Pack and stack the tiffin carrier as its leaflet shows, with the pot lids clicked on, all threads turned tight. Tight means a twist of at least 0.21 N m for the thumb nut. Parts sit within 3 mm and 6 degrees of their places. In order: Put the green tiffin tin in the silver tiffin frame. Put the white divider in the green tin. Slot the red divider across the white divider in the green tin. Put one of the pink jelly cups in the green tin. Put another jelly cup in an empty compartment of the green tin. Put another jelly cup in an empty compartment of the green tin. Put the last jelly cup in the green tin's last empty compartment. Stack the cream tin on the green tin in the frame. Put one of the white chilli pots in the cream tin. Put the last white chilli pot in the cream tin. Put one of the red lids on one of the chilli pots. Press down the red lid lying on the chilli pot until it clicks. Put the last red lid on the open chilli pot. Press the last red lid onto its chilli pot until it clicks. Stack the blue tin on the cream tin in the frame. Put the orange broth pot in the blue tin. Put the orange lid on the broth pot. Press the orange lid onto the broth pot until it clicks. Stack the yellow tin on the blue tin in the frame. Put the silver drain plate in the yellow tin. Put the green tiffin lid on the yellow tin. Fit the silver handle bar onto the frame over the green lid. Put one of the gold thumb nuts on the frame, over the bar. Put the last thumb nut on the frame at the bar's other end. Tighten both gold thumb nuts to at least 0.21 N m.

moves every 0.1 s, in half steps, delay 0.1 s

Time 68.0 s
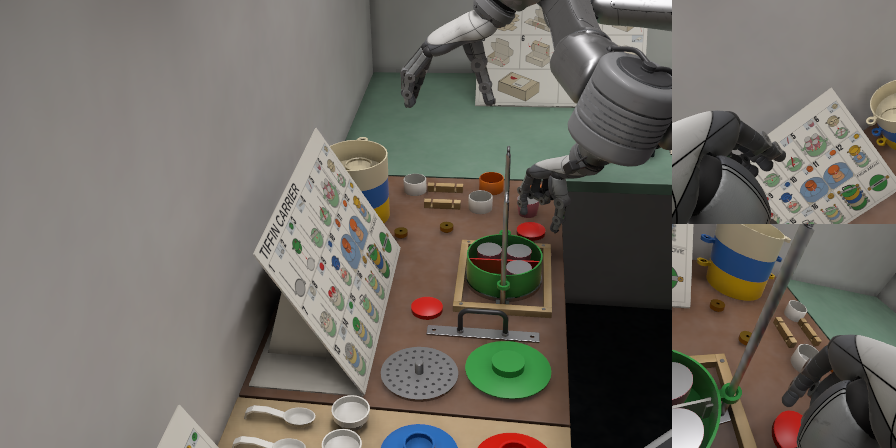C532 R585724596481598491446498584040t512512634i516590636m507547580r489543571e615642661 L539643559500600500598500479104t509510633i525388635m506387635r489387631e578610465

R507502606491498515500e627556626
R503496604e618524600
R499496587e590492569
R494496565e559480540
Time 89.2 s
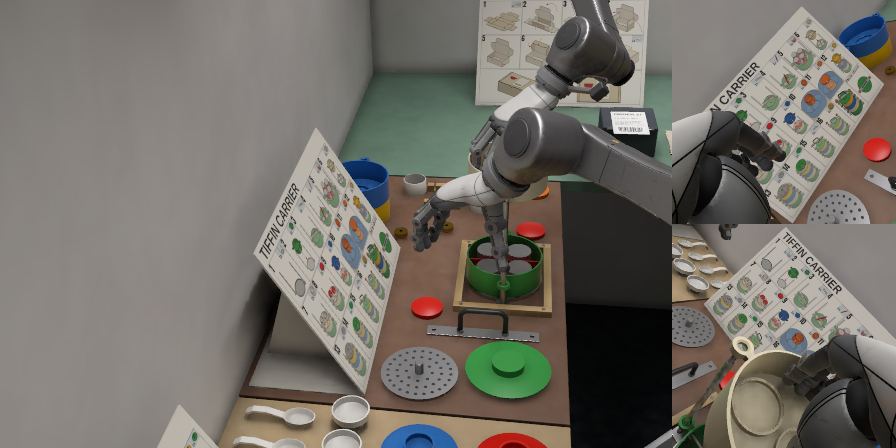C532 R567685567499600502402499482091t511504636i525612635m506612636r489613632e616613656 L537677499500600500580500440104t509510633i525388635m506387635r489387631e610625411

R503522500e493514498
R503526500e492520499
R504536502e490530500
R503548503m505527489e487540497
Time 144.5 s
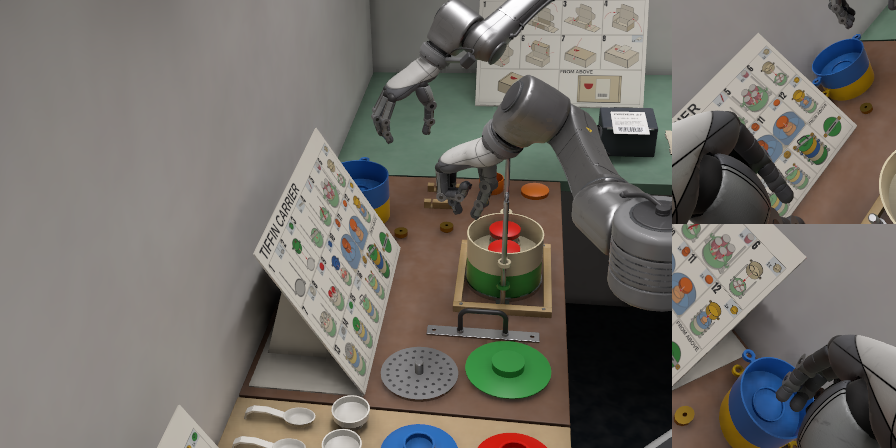C532 R521697632501600500401501483062t512512634i525590635m506590636r489591631e626624671 L541685537500600500582500442006t516465634i517434636m507453580r489457572e586641435

R420530491500504503500m500501500 L485478396500506500500
R424532495500504503500 L489478398
R432532496 L493478400
R445532496 L495476403
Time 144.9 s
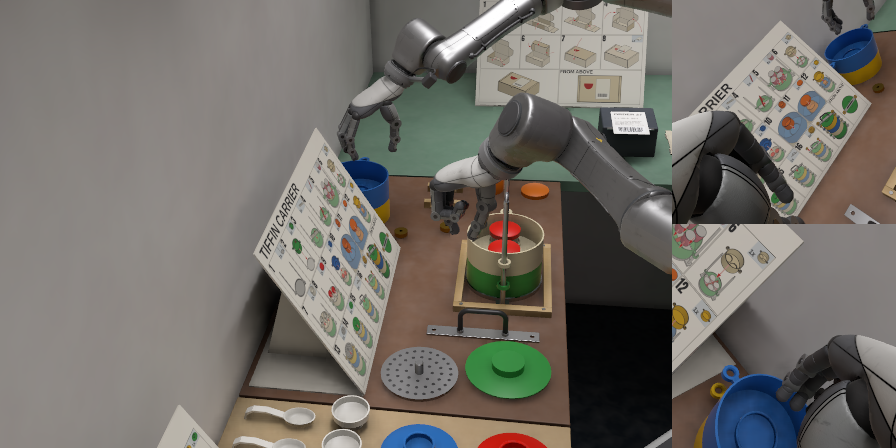C532 R505704631501600499401501485063t512511634i525590635m507591635r489591631e613633658 L538681515499600500580501440006t516465634i517434636m507453580r489457572e599634419

R462530498503502503500 L498476416
R483526498e479522468 L499480433
R498520501 L500484459
R503508503 L502492483
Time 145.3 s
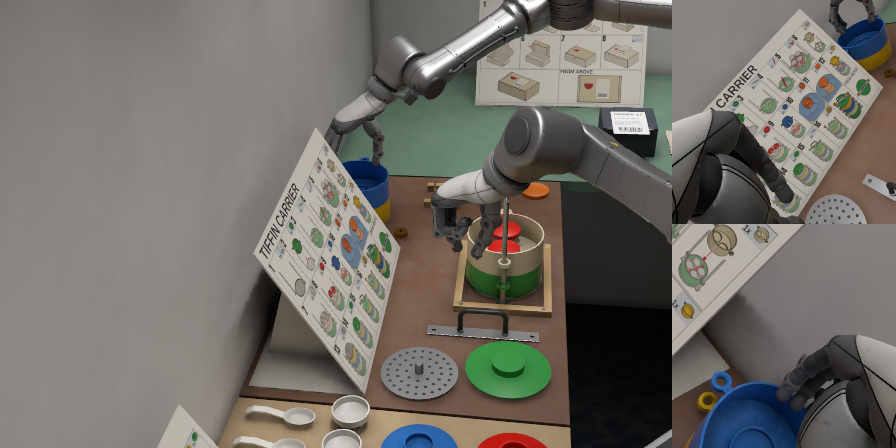C532 R499710630500600500401500486063t512511634i525590635m506591635r489591631e609637652 L537677500499600501580501440006t516465634i517434636m507453580r489457572e609629411

hold
hold
hold
hold
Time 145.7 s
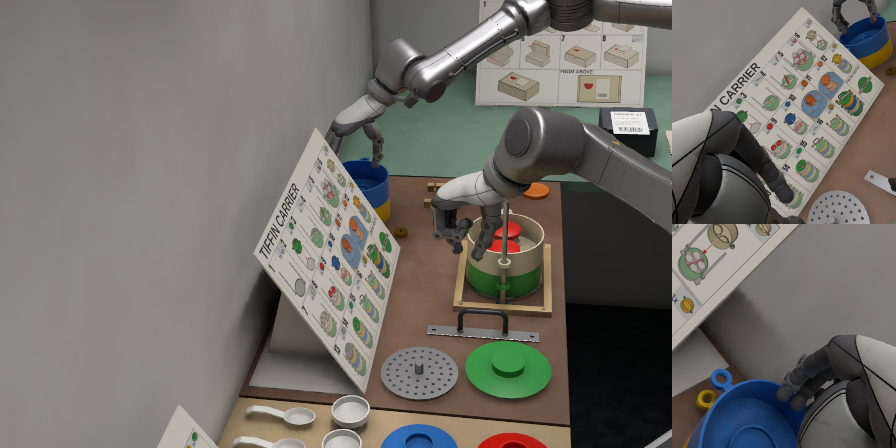C532 R499711630500600500401500486063t512511634i525590635m506591635r489591631e609638652 L537677499500600500580500440006t516465634i517434636m507453580r489457572e610629411

hold
R505496503 L504498505
hold
R505498503
R504498502
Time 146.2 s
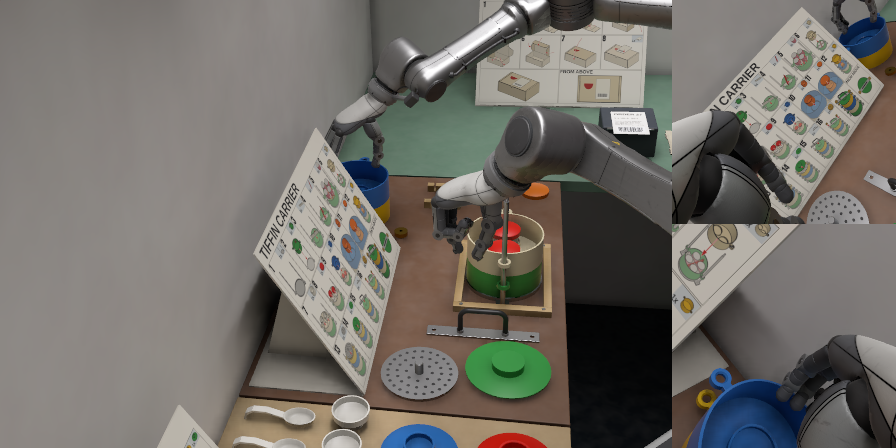C532 R499710630500600500401500486063t512511634i525590635m506591635r489591631e609637653 L537677500500600500580500440006t516465634i517434636m507453580r489457572e609629411

hold
R503500500498502501500t500498500i500502500m500501500r500502500
R504510499498506501500t499495500i500506500m500505500r500505500
R506520498499508498500t499491500i500509500m500508500r500509500
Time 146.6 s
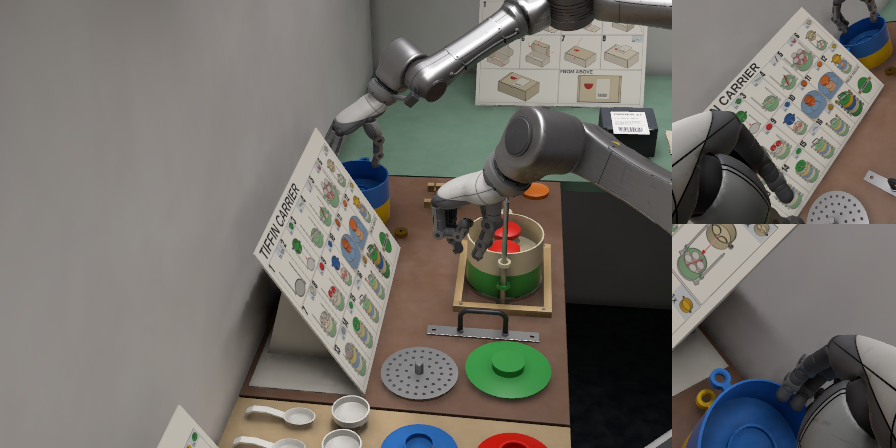C532 R499711630499600500401499487065t512510634i525591635m506592635r489592631e609638653 L537677500500600500580500440006t516465634i517434636m507453580r489457572e609629411

R505532496t498490500i500510500m500511500r500510500
R504540499t498489500i500511500m500511500r500511500
R504540502t498489500i500510500m500511500r500510500
R504532502t499490499m500510500r500509500
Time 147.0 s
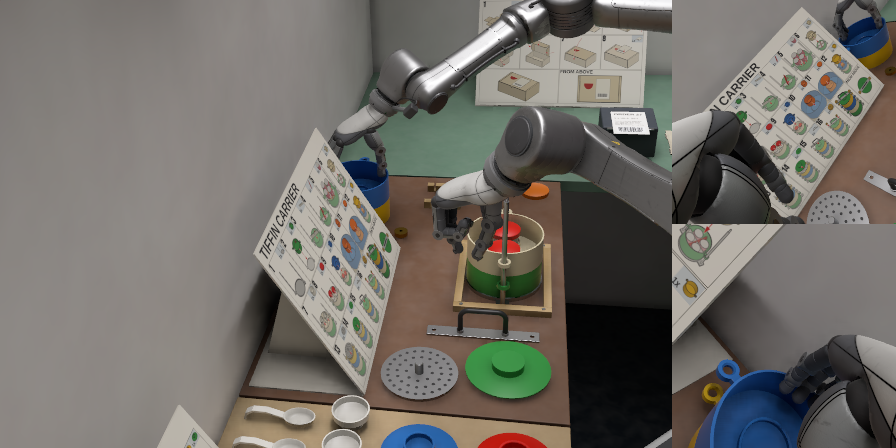C532 R500718630500600499400500490089t510499634i525605636m507604636r489605631e608643652 L537677500500600500580500440006t516465634i517434636m507453580r489457572e609629411

R504528499t498489497i500506499m500511499r500507500
R503524500t498486496m500511498
R507524502500500497500t498484495m500511498r499505499
R508520501t497481495m500513498r499507498
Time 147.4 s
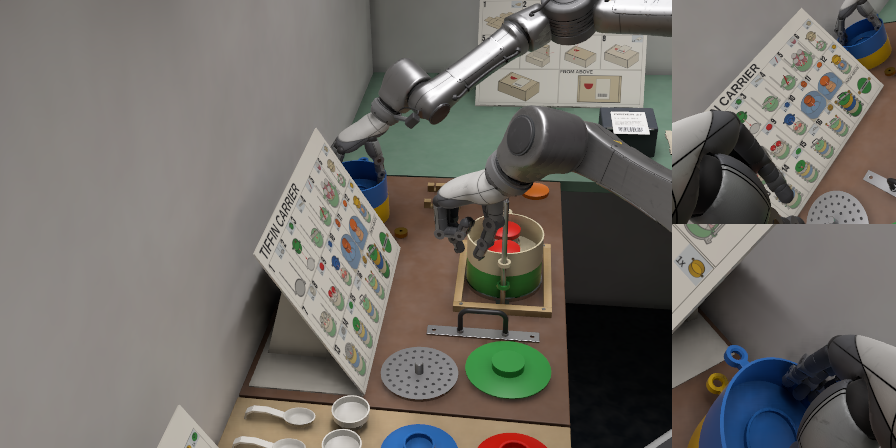C532 R499721630498600500400498490092t510501635i525612635m506606636r490608633e608645651 L538677499500600500580501440006t516465634i517434636m507453580r489457572e609629411

R510514502t497479493m500514497r498508498
R511512501t497476492m500515497r498509498
R511510501t497474491m500516497r498510497
R511508501t496470490m500517496r497510497
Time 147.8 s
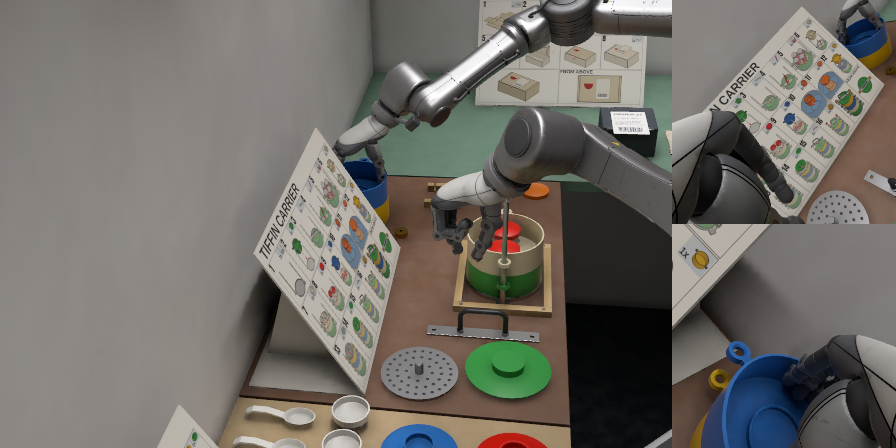C532 R500722630499600500400499490089t511504636i525613635m506606637r490609633e609645652 L537677499500600500580500440006t516465634i517434636m507453580r489457572e609629411

Rt496469489m500518495r497511496
R508508501t496468489m500519495r497512496
Rt496467488m500520495r497513496
Rt496466487m500522494r496514496
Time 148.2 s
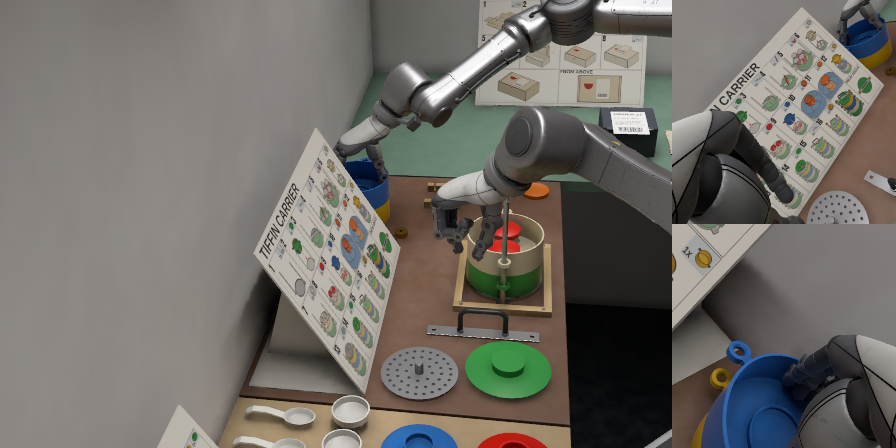C532 R500722630499600500400499490092t510502636i525613635m506607637r490609633e609645653 L537677500500600500580500440006t516465634i517434636m507453580r489457572e609629411

Rt496467487m500522494r496514495
R507506502t496466486m500522493r496514495
Rt495463485m501522493
R505502503t495461484m501522493r496514495
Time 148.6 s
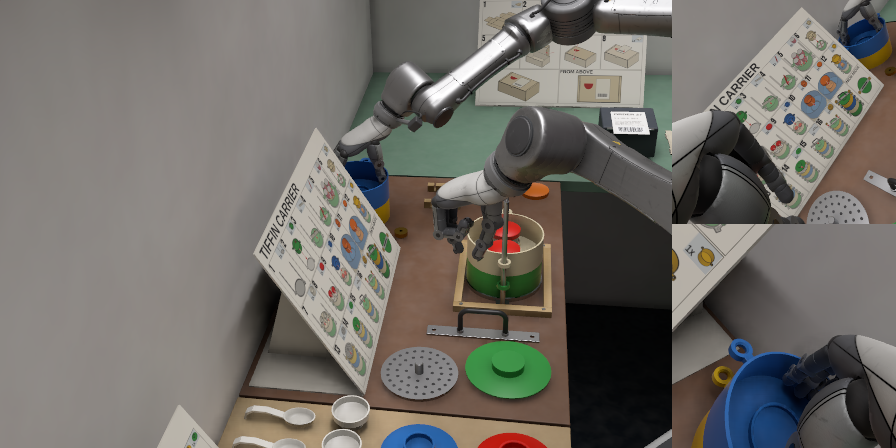C532 R501723630499600500400499490092t511503636i525613635m506610636r489612632e609645653 L537677500500600500580500440006t516465634i517434636m507453580r489457572e609629411

R506490501t495461484m501522493
R507470499m501522493e499478498
R513440497e508456509
R525416490m501523492r495514495
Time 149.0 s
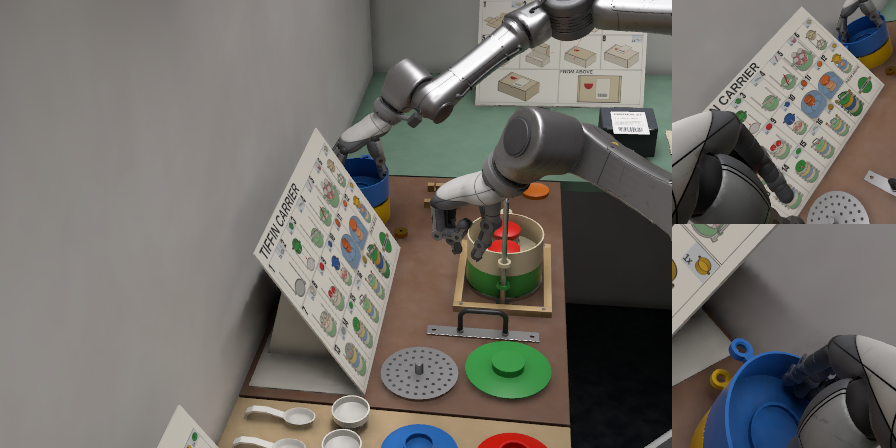C532 R502717630500600500400500490092t511504636i525613635m506610636r489612632e610640655 L537677500500600500580500440006t516465634i517434636m507453580r489457572e609629411

R538404480
R545404466m502524492
R548408455t495460484r495515495e521440516
R551416445r495515494e516440507
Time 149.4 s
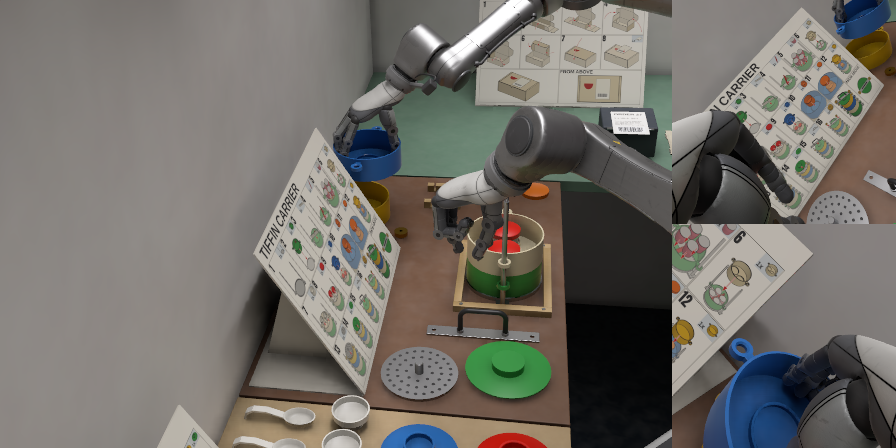C532 R510698623499600500400499491092t511504636i525613635m506610636r489612632e616626661 L537677500500600500580500440006t516465634i517434636m507453580r489457572e609629411

R555426434m502525491
R557434425499498498500
R558444419499496498500t495459483m502526491
R558454413r494516494
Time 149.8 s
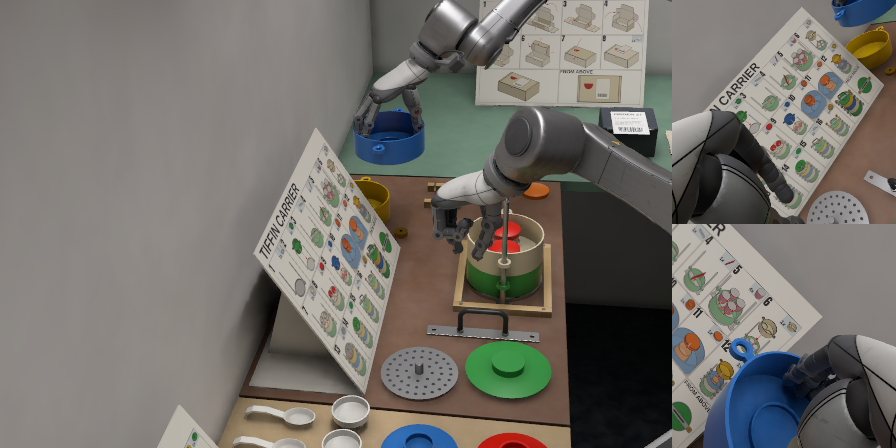C532 R521684608499600500401499490091t511504636i525613635m506611636r489612632e619617662 L537677500500600500580500440006t516465634i517434636m507453580r489457572e609629411

R561464411499496498500m503526491e495470481
R566472410499496498500e493472479
R570478412500496500500t495458482m503526490e492476478
R574482413500496500500t495457482m503526490
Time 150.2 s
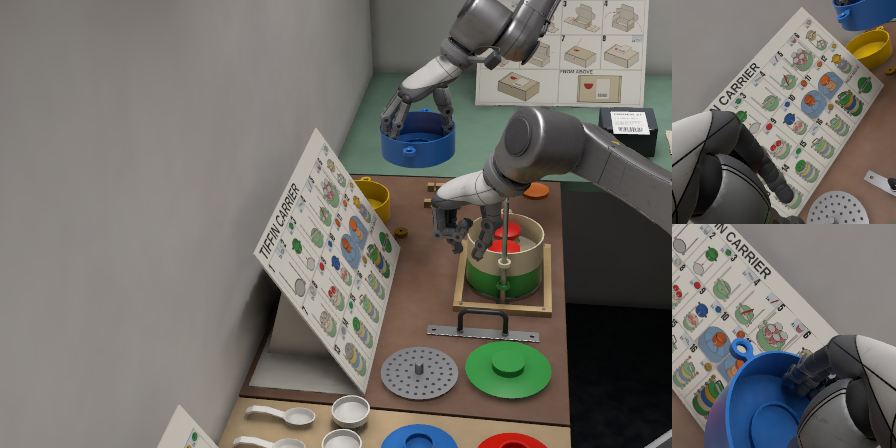C532 R532678591499600499401499488092t511504636i525613635m506611636r489613631e619612660 L537677500500600500580500440006t516465634i517434636m507453580r489457572e609629411

R579488420500496497500
R584492426t495456481
R592496435499498498500m504526490
R596500447t494455480r493514495e496488485
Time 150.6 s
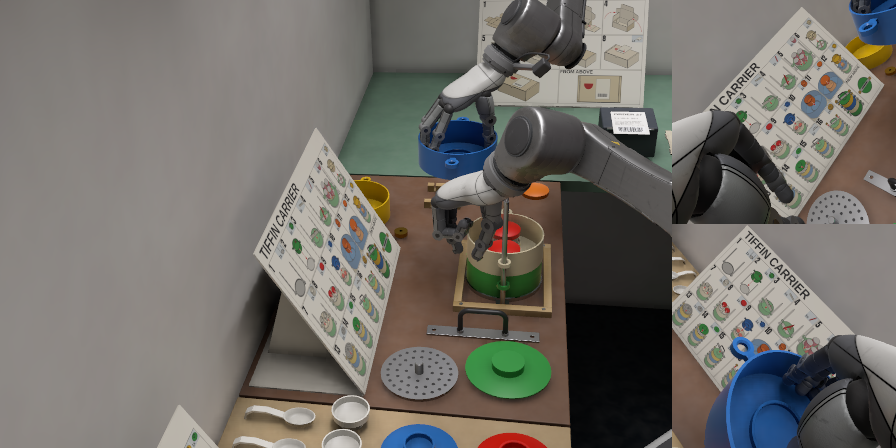C532 R551676572499600500401499486091t511505637i525613635m506612636r489614631e618608655 L537677499500600500580500440006t516465634i517434636m507453580r489457572e609629411

R590510465t494454480
R574518480
R546528490
R520530496m504526490
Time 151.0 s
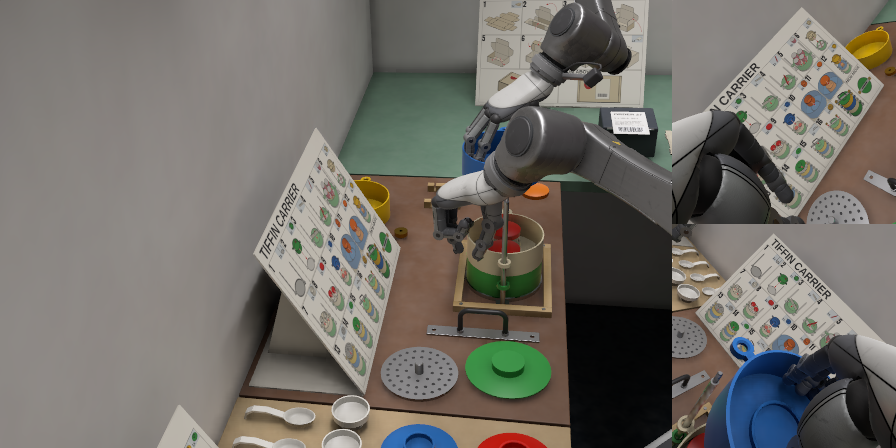C532 R566680566499600499401499485091t511505637i525613635m506612636r489614631e617608655 L537677500500600500580500440006t516465634i517434636m507453580r489457572e609629411

R506520501
hold
Rr493513495
hold
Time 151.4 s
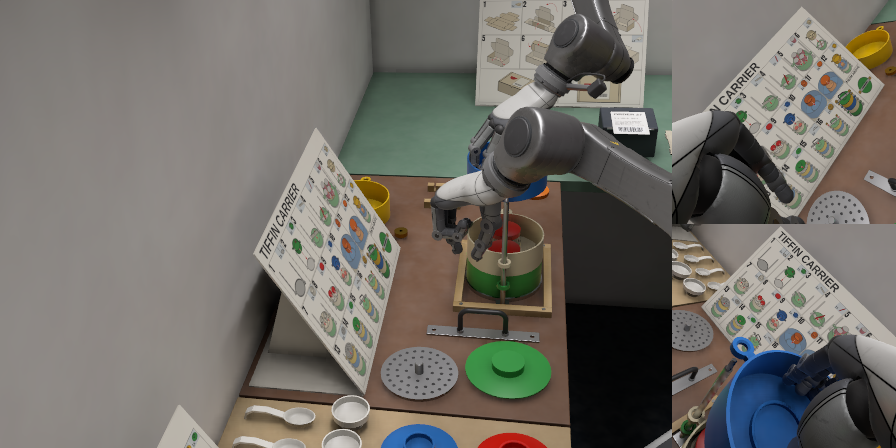C532 R567683566500600499401500485091t511505637i525613635m506612636r489614631e616610655 L537677500500600500580500440006t516465634i517434636m507453580r489457572e609629411

Rm505526490r493512495
hold
Rr492512495
R500498503m505526490r492512495
hold
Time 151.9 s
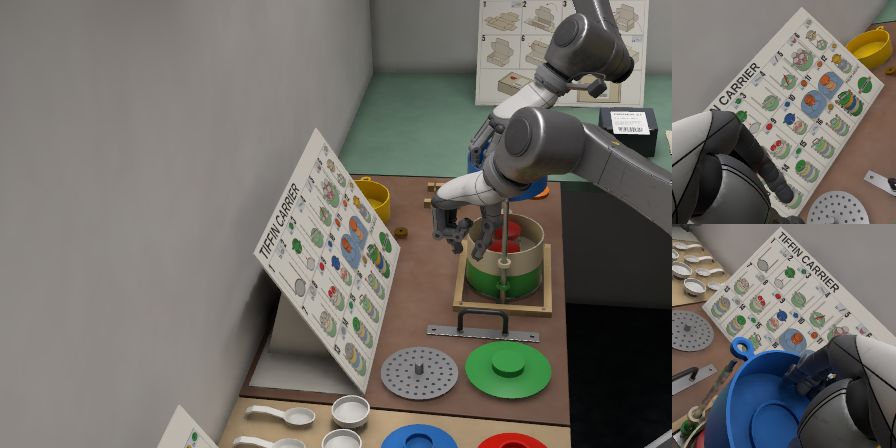C532 R567683566500600499401500485091t511505637i525613635m506612636r489614631e616610655 L537677500500600500580500440006t516465634i517434636m507453580r489457572e609629411

R503498503
hold
hold
R504500502501498502500
R505500503501496502500r492513495
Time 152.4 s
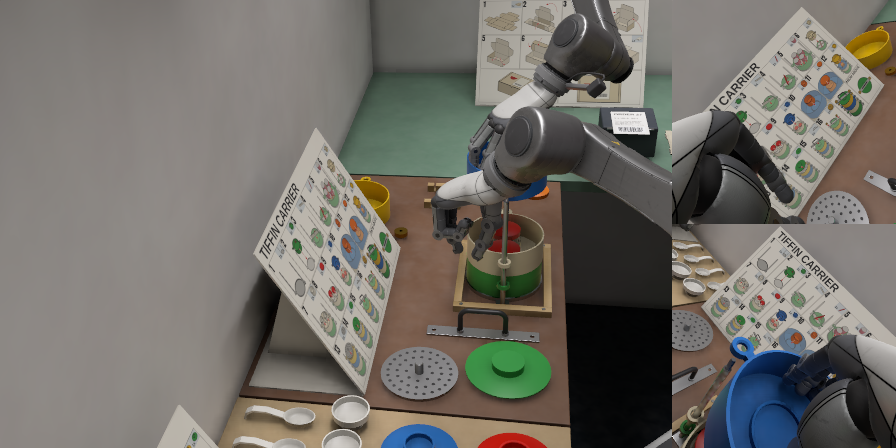C532 R567683567500600499401500485091t511505636i525613635m506612636r489613631e616610655 L537677500500600500580500440006t516465634i517434636m507453580r489457572e609629411

R505502503501494502500
R504504505
R504510505
R504518502500498500500m505527490
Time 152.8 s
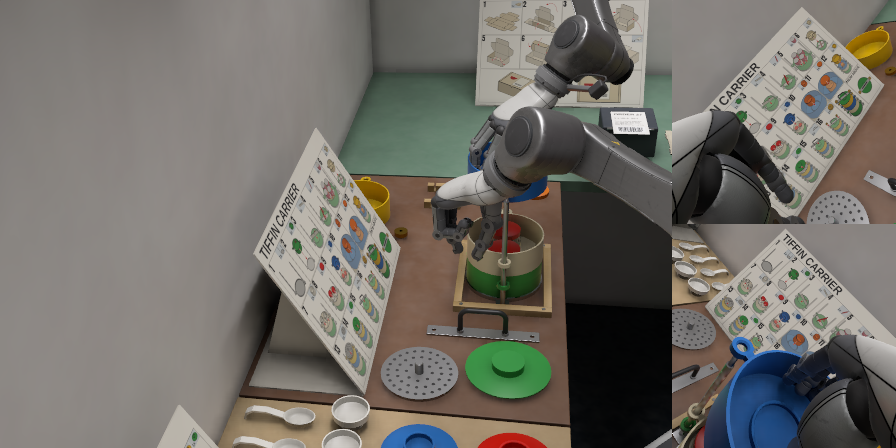C532 R567684567499600500402499482091t511505636i525613635m506612636r489613631e616612656 L537677500500600500580500440006t516465634i517434636m507453580r489457572e609629411

R503524500
R501526502r491513495e492516496
R503532503
R504540502
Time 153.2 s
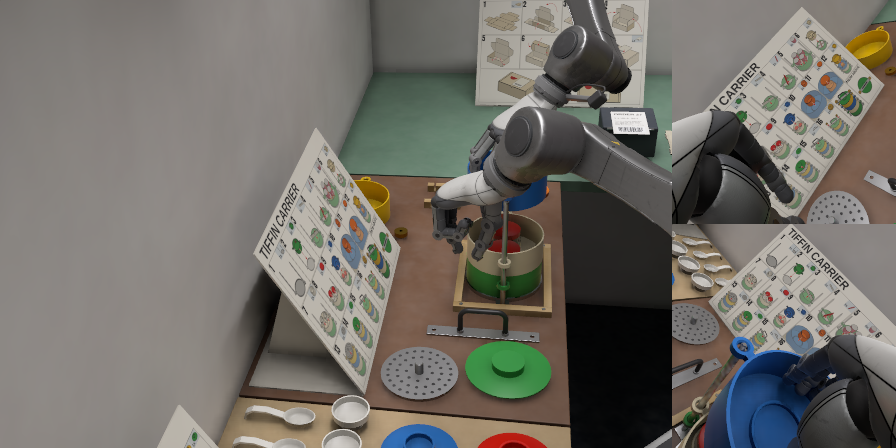C532 R567690567499600501402499481091t511505636i525613635m506612636r489613631e615616656 L537677500500600500580500440006t516465634i517434636m507453580r489457572e609629411

R504552502
R501560502r492514495
R501560502r492515495
R504554502e489540493
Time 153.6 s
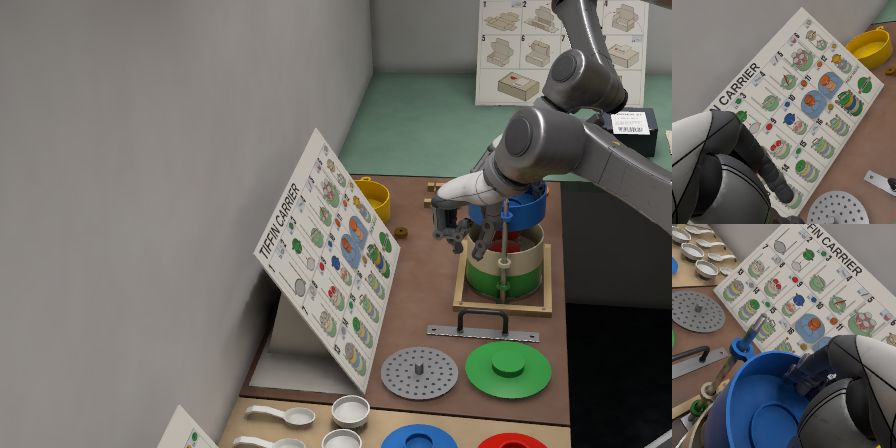C532 R567700567499600501402500481092t511504636i525613635m506612636r489612631e613623656 L537677500500600500580500440006t516465634i517434636m507453580r489457572e609629411

R504540502m505528489e493528498
R503524500
R504512502
hold
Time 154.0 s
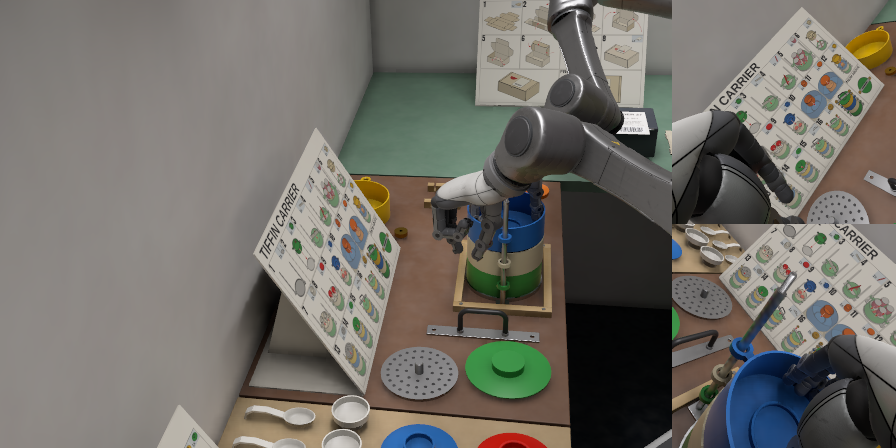C532 R567710567499600501402499481092t511504636i525613635m506612636r489613632e611631655 L537677500500600500580500440006t516465634i517434636m507453580r489457572e609629411

hold
Rm505528489
R501500502t496472491i500496501m502514495r496506497 Lt500501500i500498500
Rt498488497i500492501m501500499r499497499 Lt499505500i499495500
R498500501t499495497i500489500m500494499r500493500 Lt499508500i500492500
R497500500t500500498i500489500m500491500r500491500 Lt498510500i499489500
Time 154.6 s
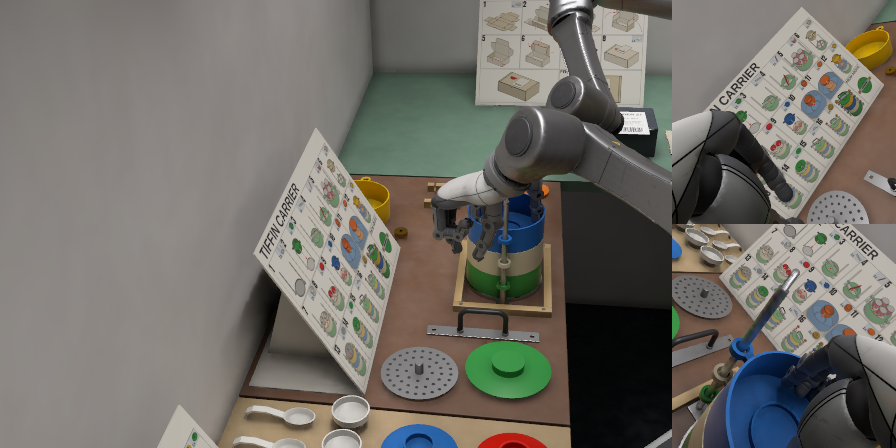C532 R567710567499600501402499481085t511504636i525604636m507607635r489608631e611631655 L537677500500600500580500440012t515469634i516430636m507452580r489457572e609629411

R497500500t500501498i500490500m500490500r500490500 Lt498511500i500488500
Rt500498499i500496500m500495500r500490500 Lt498511500i500488500
R498498501t500501499i500497500m500495500r500496500 Lt498511500i500489500
Rt500505500i500497500m500498500r500497500 Lt498511500i500489500
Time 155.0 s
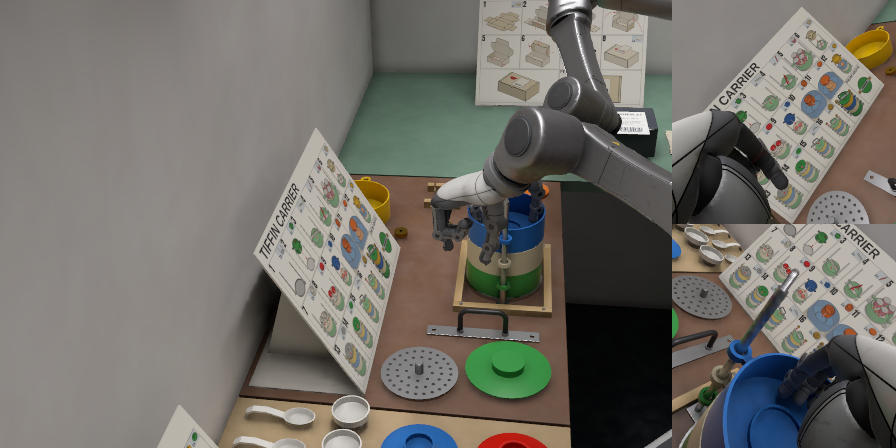C532 R566710567499600500402499481076t511504634i525596635m506598635r489597631e611631655 L537677500500600500580500440032t513482634i516415636m507453580r489457572e609629411

Rt501522499i500488500m500494500 L504498505t498510500i500490500
Rt502536495i499479499m500489499 L505502519
R501494502t499496500i500503500m500499500 L510506538
R503480503 L514512564
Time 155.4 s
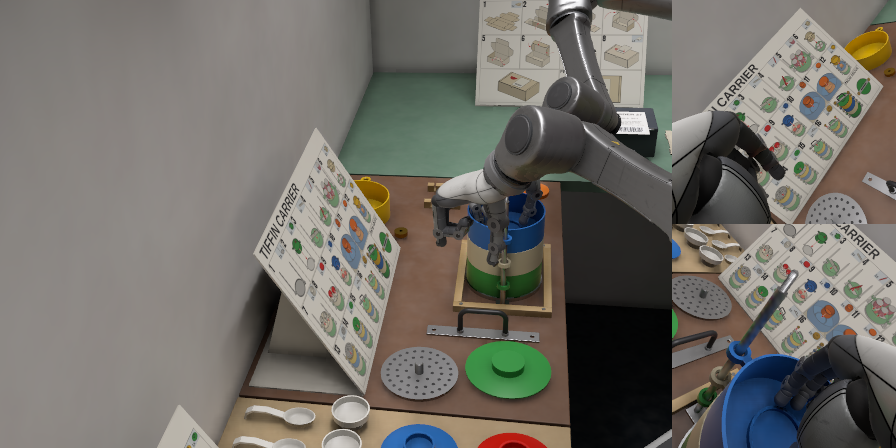C532 R566710567499600501402499481039t515530632i524581635m506589635r489596631e611631655 L538678503500600500580500440047t512492634i516406636m507453580r489457572e607630413

R503462503 L514516584
R503448503 L516518598e435528559
R503440510 L517518605500500500500
R506446542e534452532 L515516609
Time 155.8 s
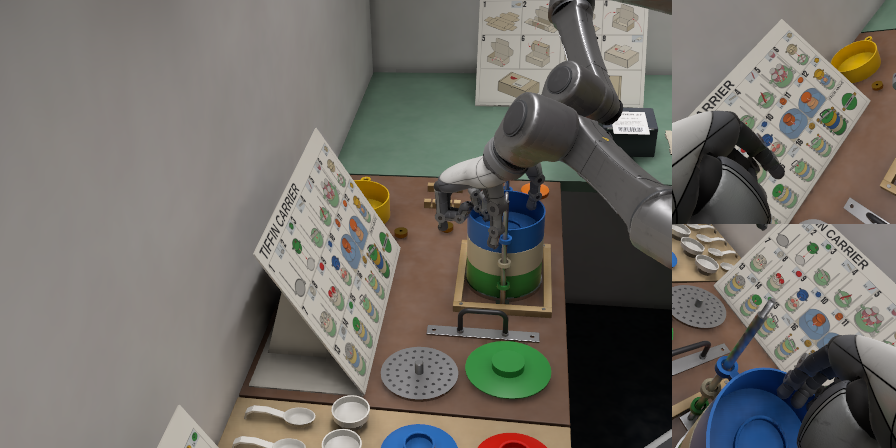C532 R566701567499600500402499481071t512508634i525595636m507595635r489596631e612626655 L541681520500600500580500440047t511493634i516405636m507453580r489457572e598635420

R505454576 L513516611
R507460597 L512516612
R508464605 L510516610
R507466603e582472565 L512516609500502500500
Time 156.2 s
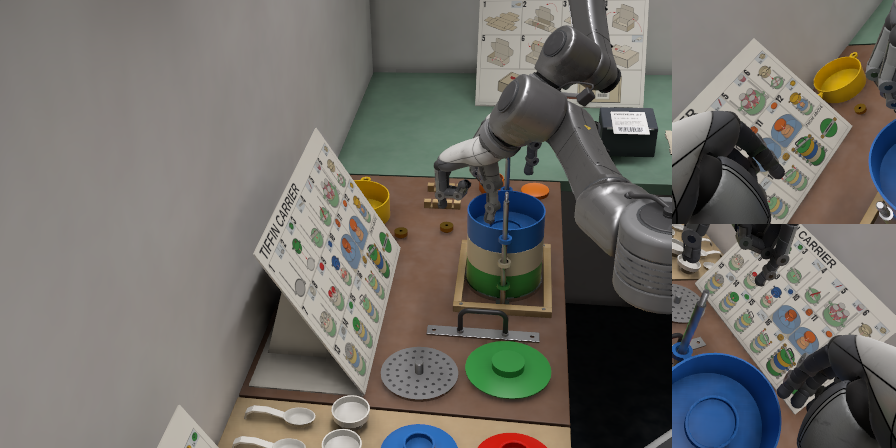C532 R567691586499600500402499481071t511507634i525595636m506595635r489596631e628616670 L543686547501600500580499440047t511493634i516405636m507453580r489457572e581643443

R505466604 L512518606
R505468604 L514520605501504502500e465522596
R507470603502498499500 L514522605e470520602
R507470603 L515522604e477522599
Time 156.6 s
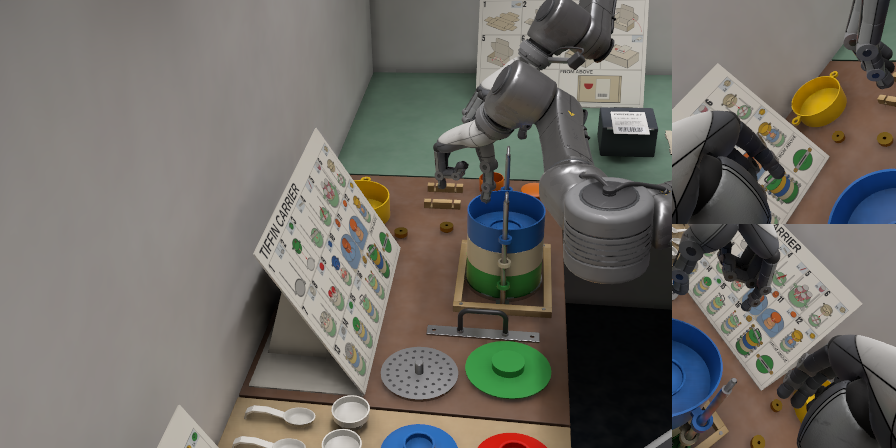C532 R568685609499600500402499480071t511507634i525595636m506595635r489596631e647611682 L546691570501600500579499439047t511492634i516405636m507453580r489457572e573647465

R507470603500498500500 L517524603501502502500e483520602
R507470603500498500500 L520526603501504502500
R507472603 L521528602501504502500
R507472603502498499500 L523528600501504502500
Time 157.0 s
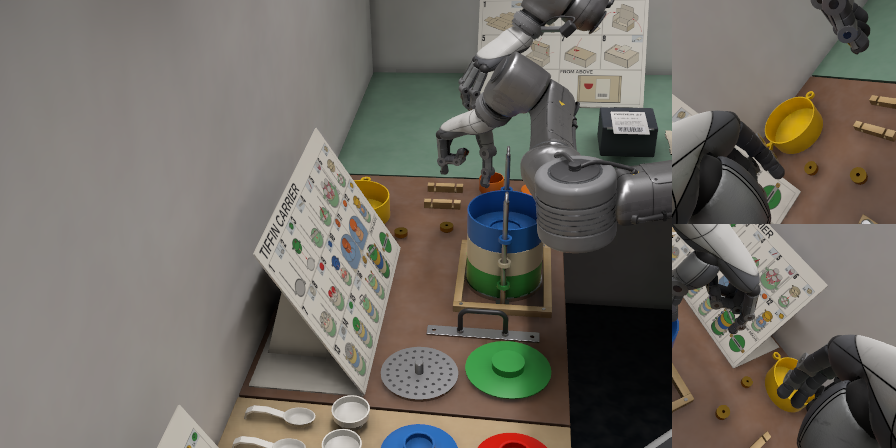C532 R569680629499600500402499479071t511507634i525595636m506595635r489596631e661609687 L549696590501600499578499437047t511492634i516405636m507453580r489457572e571650481

R508472602 L524532599
R509472599e548490508 L526534598501502502500e513522595
R506474593500498500500 L529534595504504502500e518520594
R505476576 L531536594e524524592
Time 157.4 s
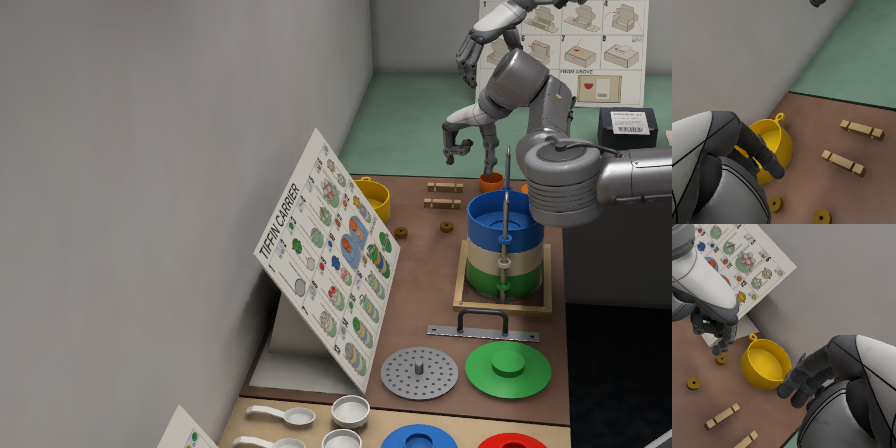C532 R571674654500600499403500477071t511507634i525595636m506595635r489596631e678607691 L555704614501600499576499435047t511492634i516405636m507453580r489457572e573655508

R506482555 L531540591501502502500e531526594
R503490529 L535540590501502502500e536524595
L537542589e542524592
L540546586504502502500e548528590
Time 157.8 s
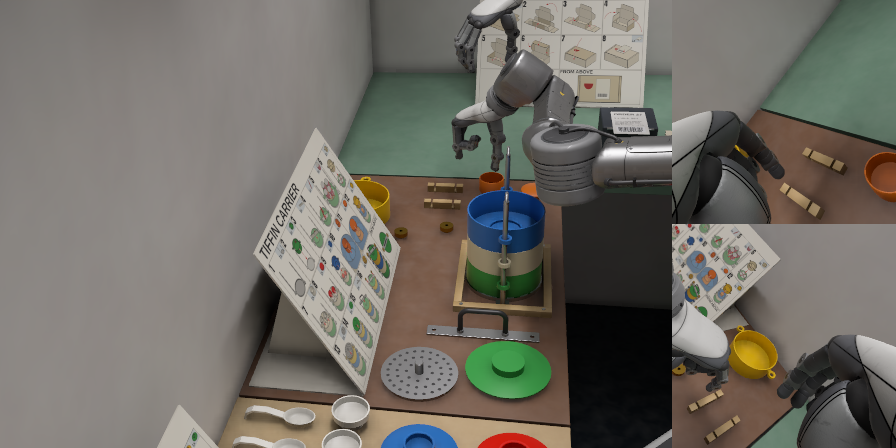C532 R571672662500600499403500477071t511507634i525595636m506595635r489596631e681607691 L563713635501600499575499434047t511492634i516405636m507453580r489457572e581660528

R502496496 L542550582e550514586
L538550572e548496580
L533546559501500502500e546488571
L519538533e531484544
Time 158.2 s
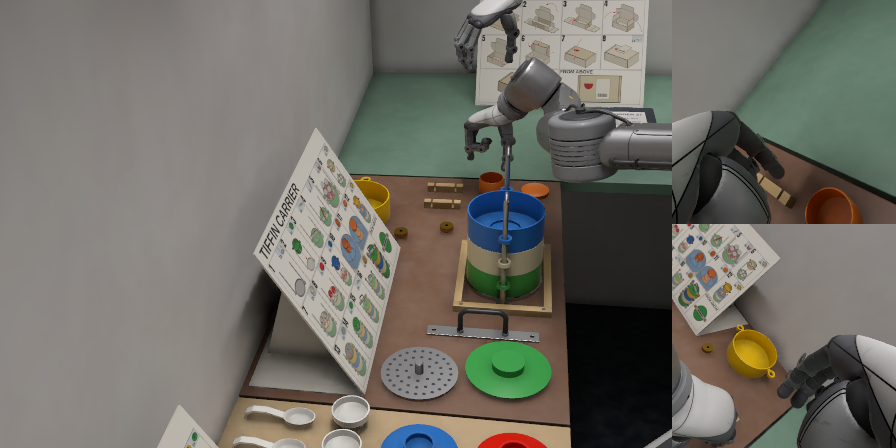C532 R571672662500600500403500477071t511507634i525595636m506595635r489596631e681607691 L571724651500600499575499434047t511492634i516405636m507453580r489457572e591660545

L508530509e515490521
L499516496e505498506
L499504496e504500502
L500498497
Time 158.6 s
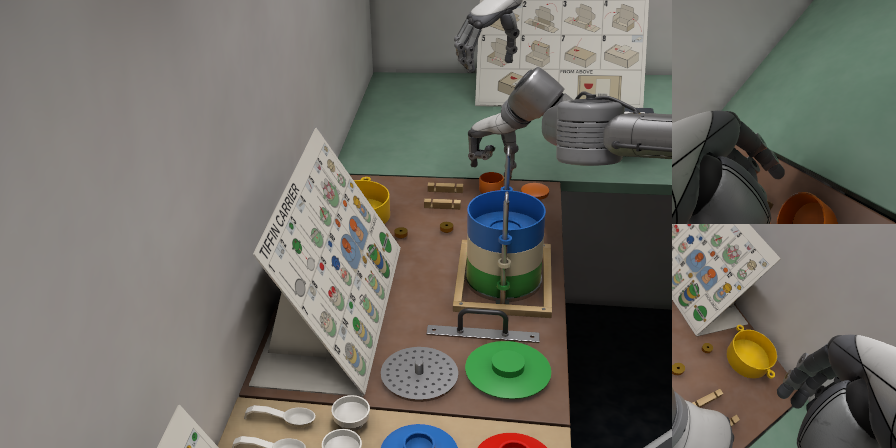C532 R571671662500600500403500477071t511507634i525595636m506595635r489596631e680607691 L572729653500600500575500434047t511492634i516405636m507453580r489457572e593658547

hold
R503498497
hold
L501498494
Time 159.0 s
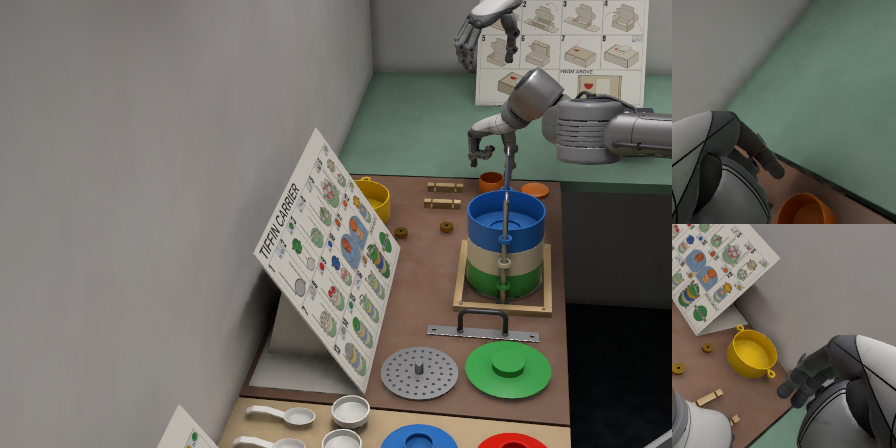C532 R571672662500600500403500477071t511507634i525595636m506595635r489596631e681607691 L572729653500600500575500434047t511492634i516405636m507453580r489457572e593658547

L499498493
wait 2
L502496496
hold
L500500497i500502500
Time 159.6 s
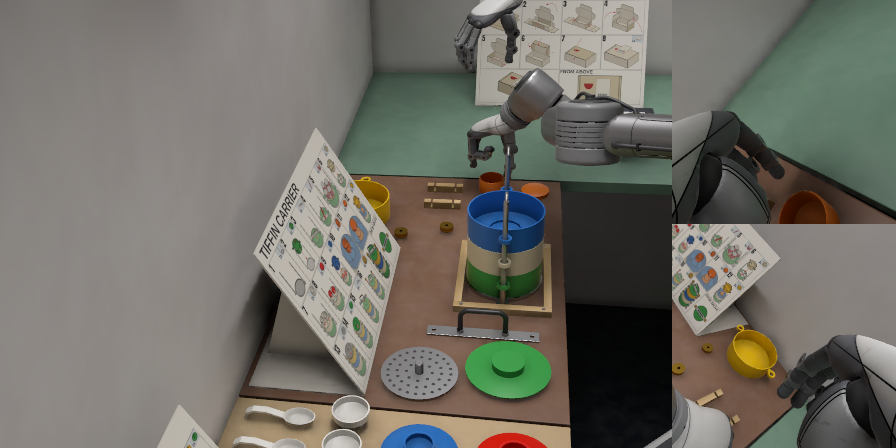C532 R571672662500600500403500477071t511507634i525595636m506595635r489596631e681607691 L572729652500600500575500434047t511492634i516405636m507453580r489457572e592658547

L504512499500502500500t500498500i500504500
L506522498
L503524497i500504500
L503520497t500498500i500504500
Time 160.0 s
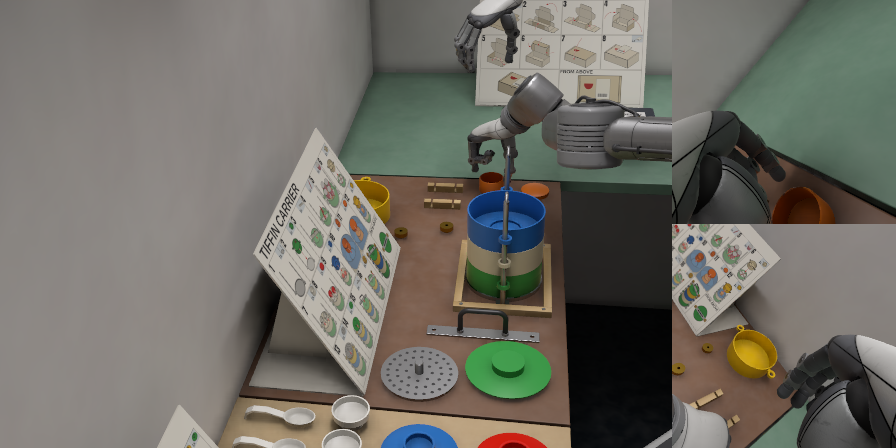C532 R571672662500600500403500477071t511507634i525595636m506595635r489596631e681607691 L572733652500600499574499433044t512491634i516409636m507453580r489457572e593661547

L503512497i500504500
L500506497t500498500i500505500
L500502497i500505500
Li500505500
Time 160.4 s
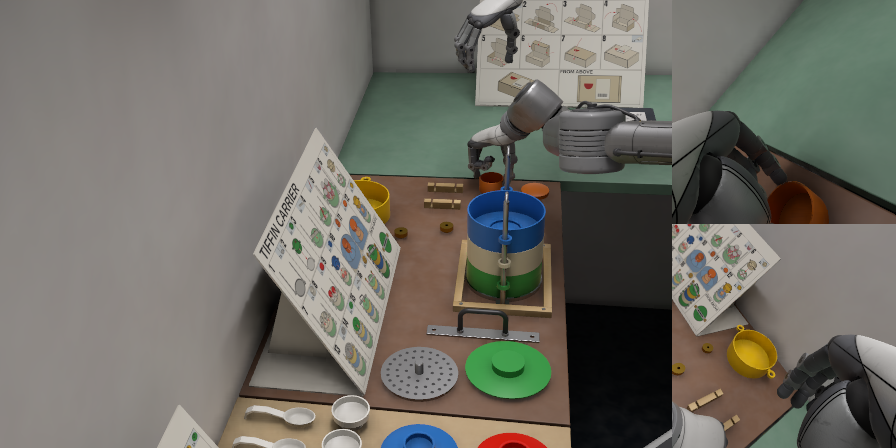C532 R571672662500600500403500477071t511507634i525595636m506595635r489596631e681607691 L572735652500600500574500433039t512489634i516415636m507453580r489457572e594662547

Lt500499500i500506500
Lt500498500i500506500
Li500506500
Lt501498500i500506500
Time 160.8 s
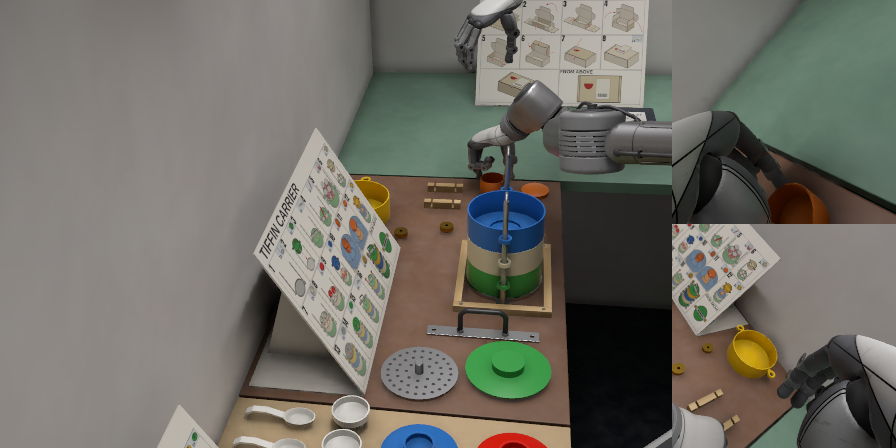C532 R571672662500600500403500477071t511507634i525595636m506595635r489596631e681607691 L572735652500600500574500433035t512488634i516421636m507453580r489457572e594663547

Lt500500499i500502500
L502492496t500495499i500506498m500500499r500499498
L502480496t500489499i501510497m500500496r500500497
L497464490t500486499i501512497r500500497e489470493
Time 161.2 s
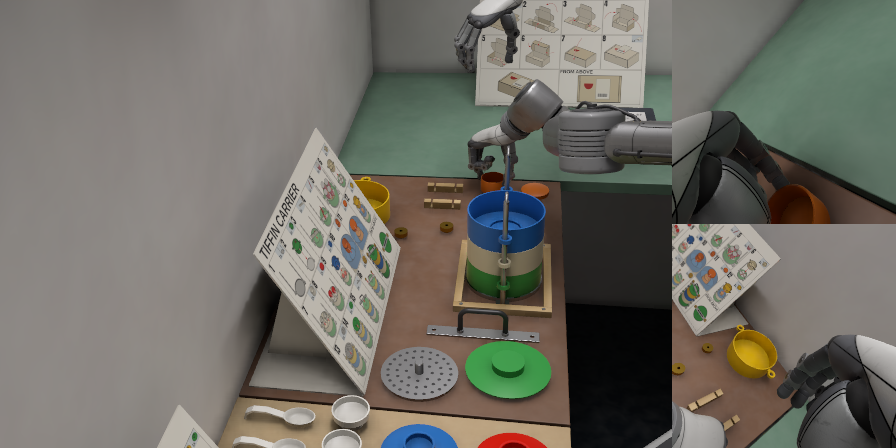C532 R571672662500600500403500477071t511507634i525595636m506595635r489596631e681607691 L572733652500600500574500433034t512488634i516424635m507453579r489456570e594662547

L485448476t500487499m500500497r500500497e476454481
L474438459t501485499i502513498m500500497r500500497e464450460
L465436441t501486499m500500497r500500497e456454443
L459438428500500500500t500486499m500500497r500500497e454456434
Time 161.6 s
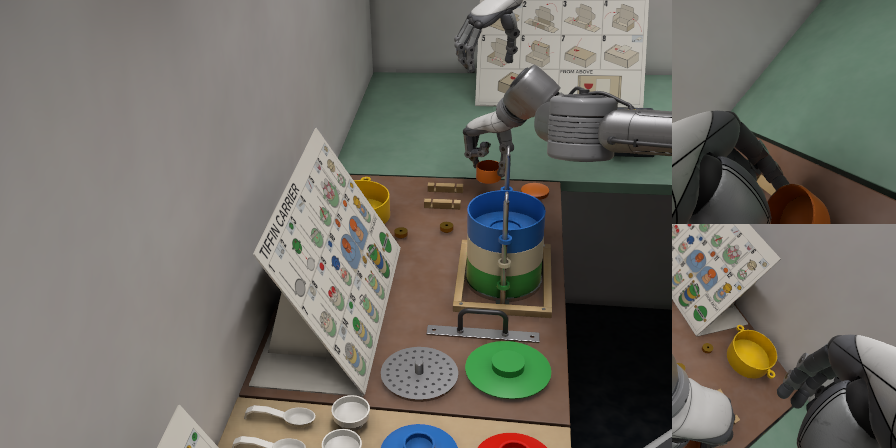C532 R571672662500600500403500477071t511507634i525595636m506595635r489596631e680607691 L567722644500600500574500433033t512487634i517424636m507452574r489457566e585652539

L455440423t501486499i501513497m500500497r500499497e457458429
L457444419500496497500t501486499m500500497r500499497e462462428
L461448415499490498500t501486499m500500497r500499497e469462427
Re494494499 L463448411499484498500t501486499m500500497e473462429
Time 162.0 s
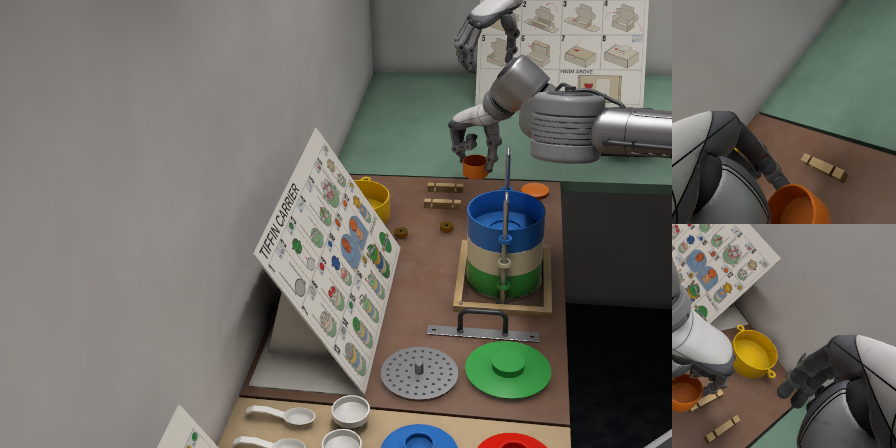C532 R571672662500600500403500477071t511507634i525595636m506595635r489596631e681607691 L557710628499600501577501436033t512487634i517424635m507452571r489456563e576643522

L468450410499482498500t501486499m500499497r500499498e477468428
L474452408499480498500t501486499e482466427
L481454404499476498500t501486499r500498499
L490458402497476500500t501486499
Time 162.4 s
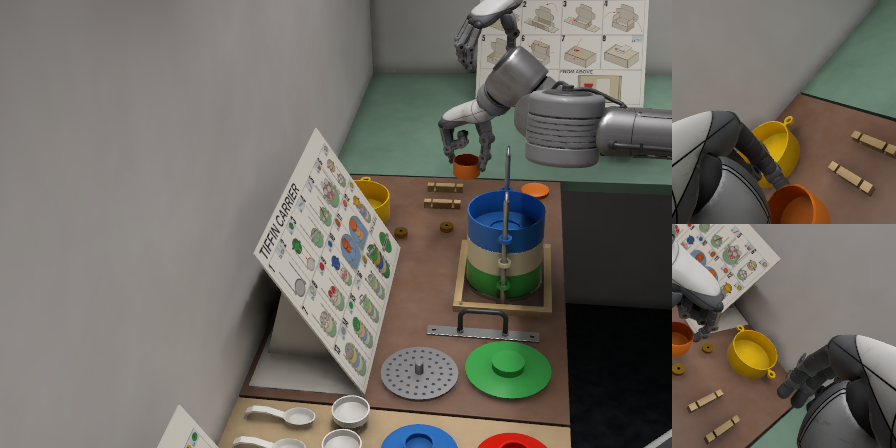C532 R571672661500600500403500477071t511507634i525595636m506595635r489596631e681607691 L551700609500600501585501448033t512487634i517424635m507452568r489454561e572635505

L500460399497476500500t501486499
L512466397499476498500t501486499e497468427
L526474399499476498500t501486499
L535484401496476498500t501486499
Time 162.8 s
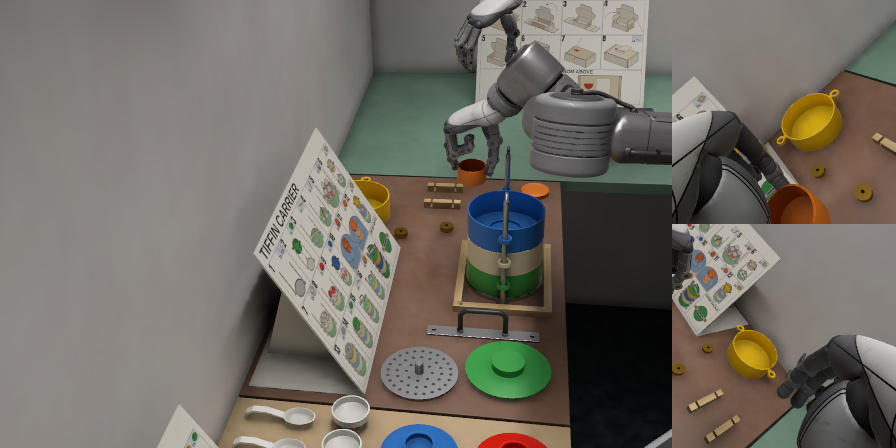C532 R571672661500600500403500477071t511507634i525595636m506595635r489596631e681607691 L553693588499600502593501464033t512487634i517424635m507451568r489453560e571629488

L545498406496478498500t501486499
L546512418499480498500t501486499
L539530437499484498500t501486499
L528540459496490498500t501486499
